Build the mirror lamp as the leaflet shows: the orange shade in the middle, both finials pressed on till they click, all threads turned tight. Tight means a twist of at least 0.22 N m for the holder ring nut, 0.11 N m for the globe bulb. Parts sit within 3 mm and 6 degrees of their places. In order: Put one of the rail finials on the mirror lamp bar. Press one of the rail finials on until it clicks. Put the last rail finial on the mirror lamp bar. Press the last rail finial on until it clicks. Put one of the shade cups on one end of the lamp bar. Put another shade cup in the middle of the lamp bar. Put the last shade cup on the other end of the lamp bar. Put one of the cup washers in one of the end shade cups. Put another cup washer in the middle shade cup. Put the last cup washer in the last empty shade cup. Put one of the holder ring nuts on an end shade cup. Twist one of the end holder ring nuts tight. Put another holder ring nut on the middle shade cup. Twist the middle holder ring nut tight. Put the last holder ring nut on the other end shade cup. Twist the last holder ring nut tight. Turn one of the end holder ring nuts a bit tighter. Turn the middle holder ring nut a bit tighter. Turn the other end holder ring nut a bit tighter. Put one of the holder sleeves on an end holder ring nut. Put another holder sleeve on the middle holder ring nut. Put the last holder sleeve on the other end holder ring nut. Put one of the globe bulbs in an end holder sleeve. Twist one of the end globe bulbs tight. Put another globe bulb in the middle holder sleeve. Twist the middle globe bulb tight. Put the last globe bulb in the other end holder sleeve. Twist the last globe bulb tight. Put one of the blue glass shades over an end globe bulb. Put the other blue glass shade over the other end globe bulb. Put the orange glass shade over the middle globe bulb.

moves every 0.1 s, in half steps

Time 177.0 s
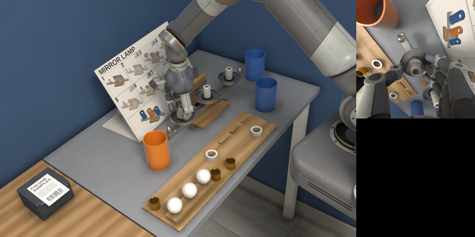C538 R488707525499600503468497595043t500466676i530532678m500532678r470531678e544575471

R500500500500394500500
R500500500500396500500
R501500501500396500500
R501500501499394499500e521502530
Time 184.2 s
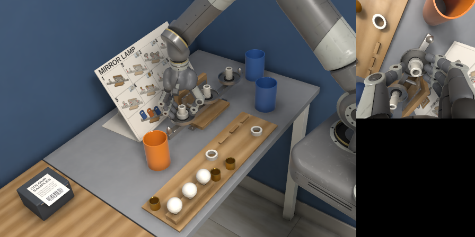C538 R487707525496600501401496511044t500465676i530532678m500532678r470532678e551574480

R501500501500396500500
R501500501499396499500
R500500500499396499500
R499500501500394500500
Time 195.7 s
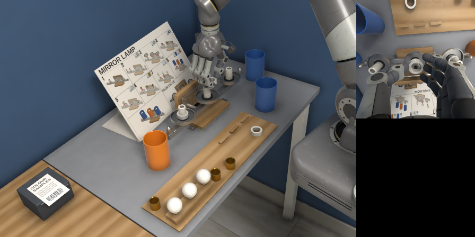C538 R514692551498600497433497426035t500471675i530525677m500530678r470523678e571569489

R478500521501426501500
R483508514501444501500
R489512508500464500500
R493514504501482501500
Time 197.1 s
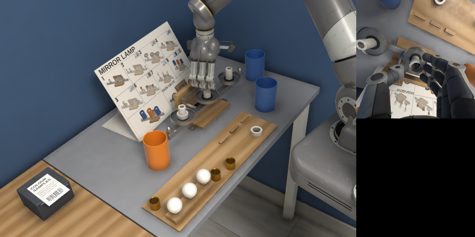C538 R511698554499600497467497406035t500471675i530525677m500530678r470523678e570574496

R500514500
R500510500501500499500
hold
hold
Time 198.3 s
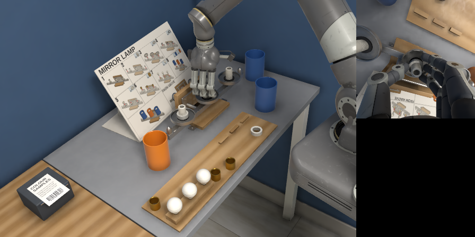C538 R511706554499600497465497406035t500472676i530521677m500530678r470520677e568578500

R501502499500534500500t500505499r500501500
R501502499500566500500
R501502499500594500500i500501500
R501502499500606500500t500504498m500493498
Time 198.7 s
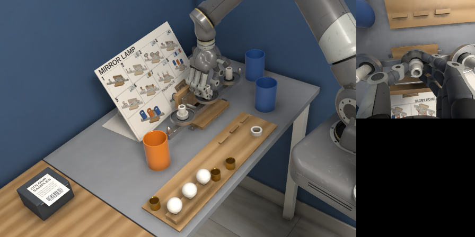C538 R511707553498600497427497432035t500471676i530523677m500529678r470521677e565578497

R501504499500608500500t500504499
R500502500500606500500t500505499m500491498
R500502500500606500500t500506499i500499500m500490498r500499500
R500502500500608500500t500507498
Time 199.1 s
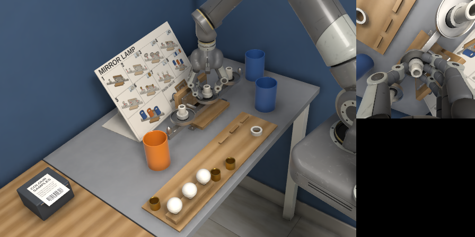C538 R511707553496600500402496519035t500471676i530523677m500529678r470521677e560576492

R501502501500608500500e461500468
R501502501500606500500
R501502501501606499500t500506499m500491498
R501502501501608499500t500505499
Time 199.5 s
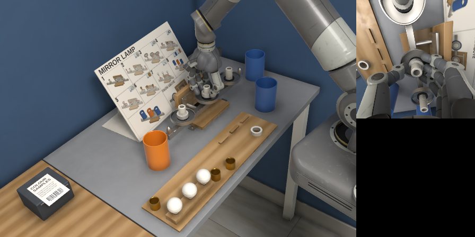C538 R511707553497600502439496579035t500472676i530522677m500530678r470520677e552576485

R500502503500608500500r500501500
R500502503500606500500i500501500
R503502503500606500500
R503502503500608500500
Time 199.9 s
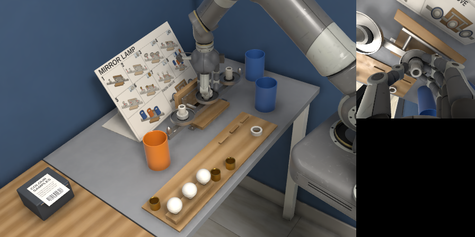C538 R511707553500600503528497596035t500471676i530523677m500529678r470521677e543579478

R503500503500608500500
R503502503500606497500
R503502503500606497500
R503502503501608499500
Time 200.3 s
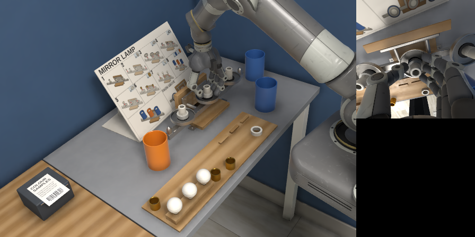C538 R510707553503600502590497544035t500470676i530523677m500528678r470521677e535585473

R503502503500608500500t500508498i500499500e458536474
R504500502500606500500
R504502502501606499500
R506502503500606497500
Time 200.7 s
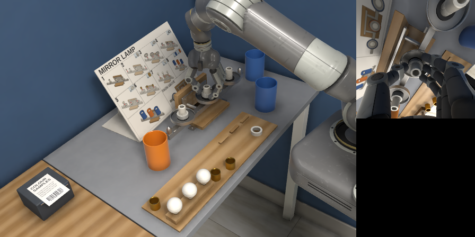C538 R510707553503600500593497464035t500470676i530522677m500528678r470521677e526592468

R504500502499600499500
R504500502500562500500
R504500502500520500500
hold
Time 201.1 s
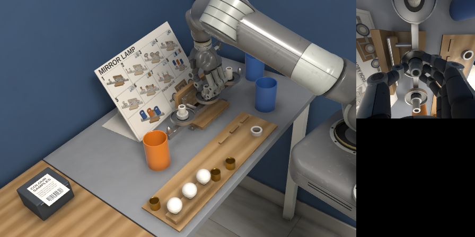C538 R510707553502600498573497431035t500470676i530522677m500528678r470521677e522597465

hold
R506498500499494499500t500504499m500496499
R504498499499488499500t500499500m500499500
R503498500500474500500t500498500i500502500m500502500r500502500
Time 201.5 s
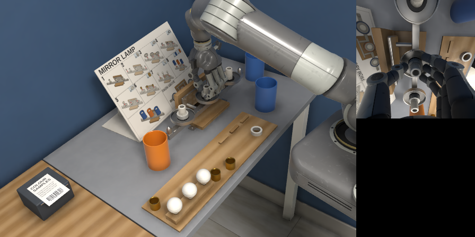C538 R510707553503600498575496434036t500469677i530522677m500528678r470521677e522597466

R501498499500456500500t500498500i500503500m500503500r500503500
R501500499500430500500t500497500i500505500m500504500r500505500
R500500500500406500500t500497500i500507501m500504500r500507501
R500500500500396500500t500497499i500506501m500501500r500507501
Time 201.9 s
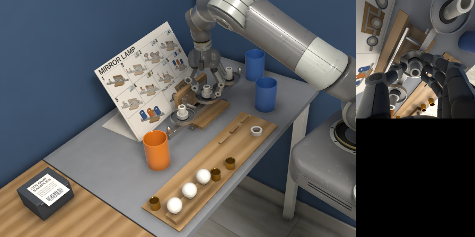C538 R511707553503600500600497491044t500465677i530528678m500533678r470527677e527591468

R501500499500394500500t500499499i500505501
R500500497500394500500i500503500r500503500
R499498499500396500500t500501500r500502500
R500498500500396500500
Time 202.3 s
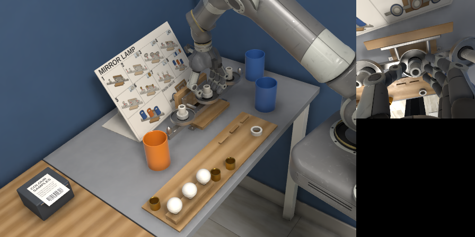C538 R511707553503600502581496559044t500465676i530532678m500532678r470531678e535584473

R501500501500394500500
R501500499500396500500
R501500499500396500500
R500498500500396500500
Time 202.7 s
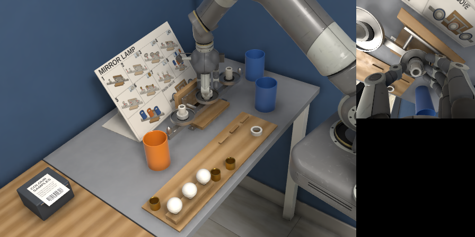C538 R511707553500600504502496600043t500465676i530532678m500532678r470532678e544579479

R501498501500396500500
R501500501499396499500
R500500500497396500500
R500500500499396501500e531496526
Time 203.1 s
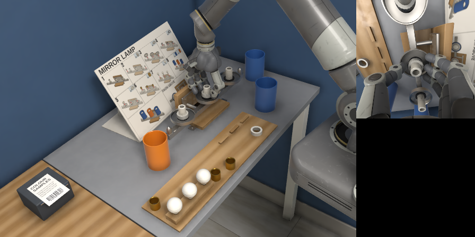C538 R511707553497600502429497570043t500465676i530532678m500532678r470532678e552576485

R501500501500394500500
R500500500500394500500
R500500500500396500500
R501500501500396500500
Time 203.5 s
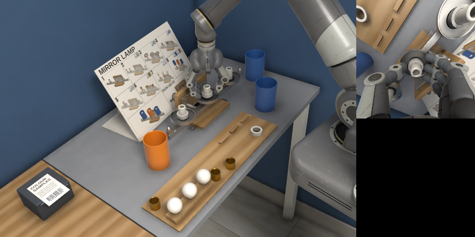C538 R511707553497600500400497495043t500465676i530532678m500532678r470532678e559576491

R500500500500394500500
R500500500500394500500
R500500500500396500500
R500500500499396499500
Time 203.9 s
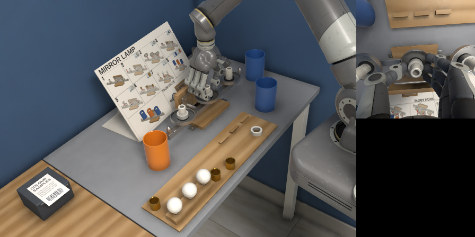C538 R511707553498600498435497424043t500465676i530532678m500532678r470532678e565577497

R500500500499402499500
R500500500500440500500
hold
hold
